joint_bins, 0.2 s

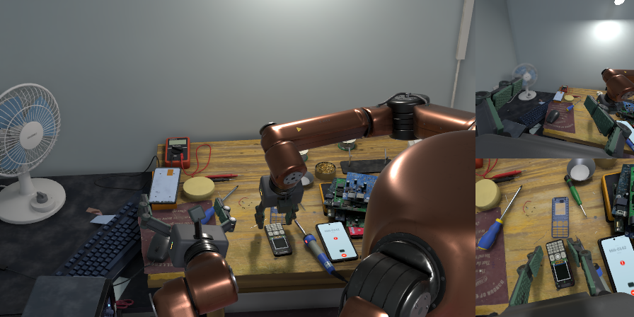R joints 66 39 -60 97 -133 99 101, 593 -126 43, 33 -24 -91, -60 -80 0, 61. L joints 2 45 20 133 -107 43 -26, 532 237 347, 84 -53 -7, -53 -81 -27, 138. Torso joints 340. Camera -336 994 1230, 56 -60 -57, -74 -67 -2

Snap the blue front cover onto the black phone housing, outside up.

132 134 134 123 133 133 130 116 128 128 128 128 128 128 128 255 128
